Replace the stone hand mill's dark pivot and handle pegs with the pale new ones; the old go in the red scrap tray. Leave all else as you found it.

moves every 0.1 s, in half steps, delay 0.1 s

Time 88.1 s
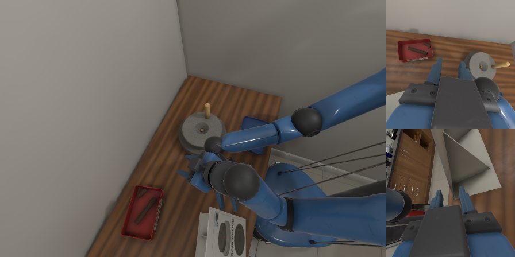C560 R519680268520556420413548512042e585637331 L482639297439569539549494587041e562664263

R509528461 L495494489
R507524466
R505514482
R502504496
hold
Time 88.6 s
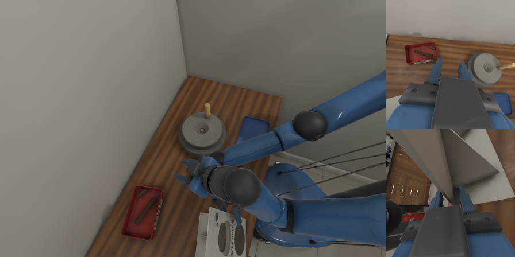C560 R522688257520556420413548512042e584634326 L480638293436567537550500587041e562664262

hold
R500498500500500500460
R500500500500500500460
R500500500500500500460
R500498500500500500462
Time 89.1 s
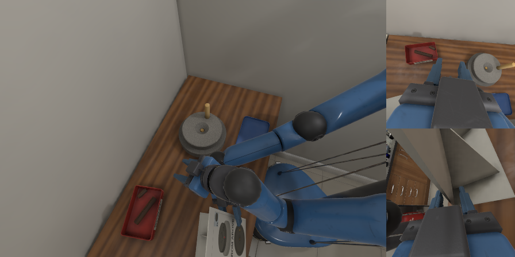C560 R522688257520556420413548512038e584634326 L480638293436567537550500587041e562664262

R500498500
hold
hold
hold
hold
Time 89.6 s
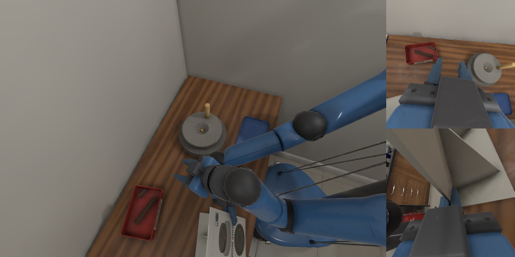C560 R522688257521556420413549512007e584634326 L480638293436567537550500587041e562664262

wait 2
R507500519
R513500540
R520500556
R522500564
R520500564501504501500
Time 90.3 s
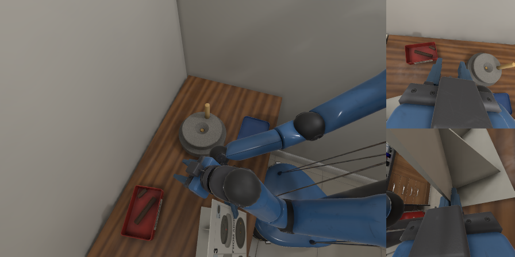C560 R524688265520556420413548512007e589642331 L480638293436567537550500587041e562664262

R515500563501508501500
R513500560501510501500
R510500557501510501500
R503500555500514503500
R494500552500520503500
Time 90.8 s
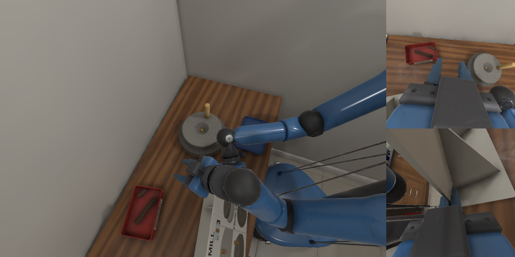C560 R528688282514556418414548519007e599653340 L480638293436567537550500587041e562664262

R490500548501520501500
R491500539501516501500
R494500522501510501500
hold
hold
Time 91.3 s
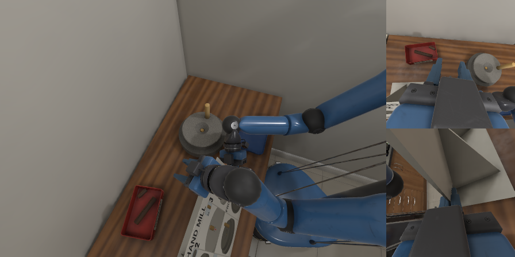C560 R526688293501556417418548531007e605658345 L480638293436567537550500587041e562664262

hold
hold
hold
R499500499
hold
hold
R499500499500502503535
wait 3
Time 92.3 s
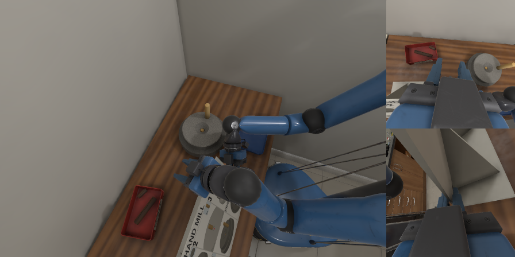C560 R526688293500556417418548532021e606658345 L480638293436567537550500587041e562664262

R501500499500500500500
hold
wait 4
R501500501
hold
hold
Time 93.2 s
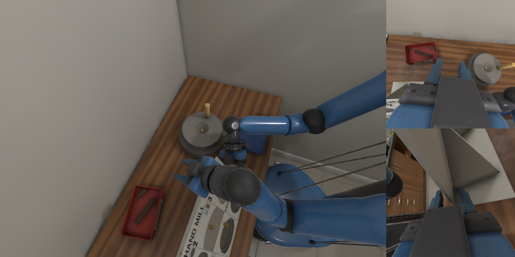C560 R526688293500556417418548532042e606658345 L480638293436567537550500587041e562664262

hold
R500488517
R501474535
R500466547
R501464554
R504464554501508501500
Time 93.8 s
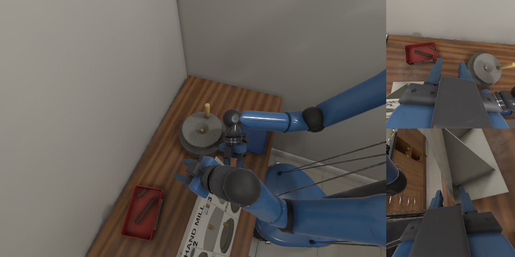C560 R526683300500556417418548532042e606658347 L480638293436567537550500587041e562664262

R513464551501516501500
R534462556500524500500
R554458562499532501500
R562458562499538501500
R561460558499536499500
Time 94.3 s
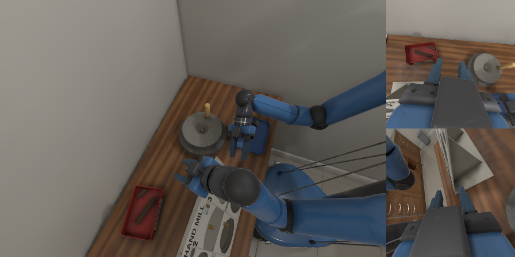C560 R531674314487557419424547545042e617665352 L480638293436568537550500587041e562664262

R548470545499528499500
R532480531499520499500
R514490514499512499500
R503498503
hold
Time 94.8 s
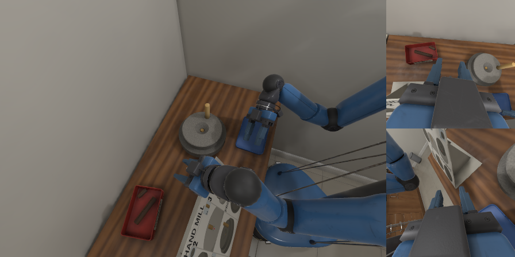C560 R544665327465556425439547564042e633670353 L480637293436567537550500587041e562664262

hold
hold
hold
hold
hold
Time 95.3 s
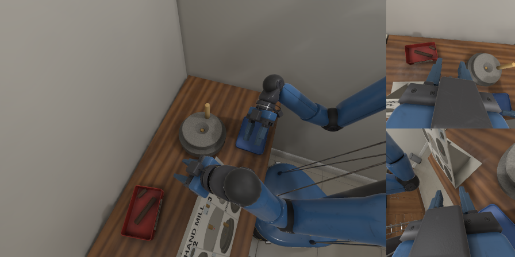C560 R544665327465556425439548564042e632670353 L480638293436567537550500587041e562664262

hold
hold
hold
hold
hold
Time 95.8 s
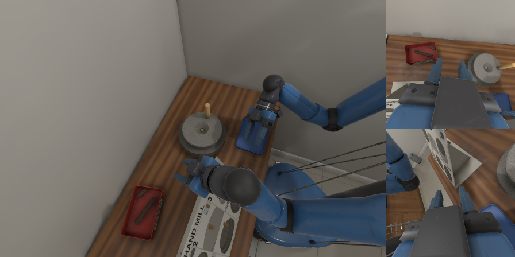C560 R544665327465556425439548564042e632670353 L480638293436567537550500587041e562664262

done
